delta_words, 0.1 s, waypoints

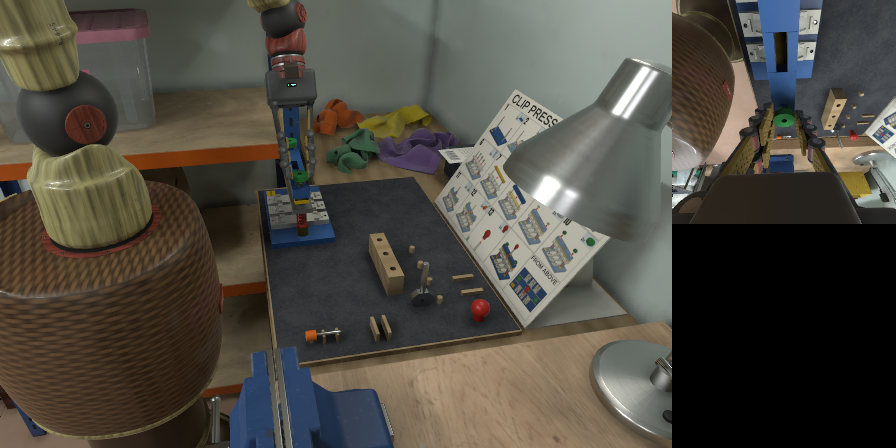R -70 420 835, 10 88 -47, 98 -1 20, 29. Camera 551, 0 55 84, 100 0 0

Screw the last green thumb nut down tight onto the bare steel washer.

R right 0 tipaway 0 open 16
